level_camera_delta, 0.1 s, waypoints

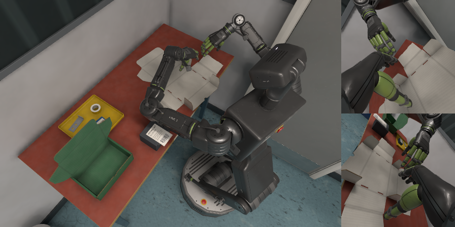R 268 917 972, -25 97 4, -80 -18 -58, 96, tips 16 -10 124, 20 105 124, 4 103 126, -12 96 124, -28 96 106. L 132 918 875, 4 97 24, -78 18 -59, 96, tips 15 12 123, 21 -106 124, 4 -106 126, -12 -107 121, -28 -104 103. Base. Camera 1969, 3 86 51, 100 -3 0

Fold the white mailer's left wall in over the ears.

R499500500t499498499i501501500m500502500r499510498l500508496 L499500500t500500500i501501500m500499500r500500500l500500500 B500500500
